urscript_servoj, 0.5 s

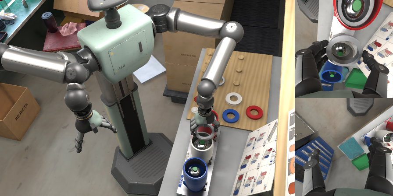R joints -2 135 22 124 -74 46 51, 383 -352 1367, -1 0 -100, 0 100 0, 126, tips 0 -75 145, 23 74 147, 0 74 147, -23 74 147. L joints 92 29 -110 104 -71 -3 32, 486 126 1038, 0 0 -100, 68 74 0, 91, tips 0 57 145, 23 -46 146, 0 -53 147, -23 -48 147. Torso joints 923. Base. Camera 1054 -482 2300, -56 32 -76, 62 78 -12
servoj([-0.0317, 2.3560, 0.3837, 2.1701, -1.2839, 0.8017, 0.8919]) # right
rq_move(0) # right
set_thumb([0.000, -0.075, 0.145]) # right
set_index([0.023, 0.074, 0.147]) # right
set_middle([0.000, 0.074, 0.147]) # right
set_ring([-0.023, 0.074, 0.147]) # right
servoj([1.6138, 0.5030, -1.9168, 1.8203, -1.2463, -0.0458, 0.5608]) # left
rq_move(70) # left
set_thumb([0.000, 0.057, 0.145]) # left
set_index([0.023, -0.046, 0.146]) # left
set_middle([0.000, -0.053, 0.147]) # left
set_ring([-0.023, -0.048, 0.147]) # left
set_torso([0.923])
set_base([0.000, 0.000, 0.0000])

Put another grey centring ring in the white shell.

servoj([-0.0328, 2.3569, 0.3841, 2.1696, -1.2833, 0.8015, 0.8919]) # right
servoj([1.5851, 0.4073, -1.9107, 1.7063, -1.2377, -0.0347, 0.5485]) # left
rq_move(100) # left
set_thumb([0.000, 0.040, 0.145]) # left
set_index([0.023, -0.038, 0.146]) # left
set_middle([0.000, -0.044, 0.147]) # left
set_ring([-0.023, -0.040, 0.147]) # left
set_base([0.000, 0.000, -0.0001])
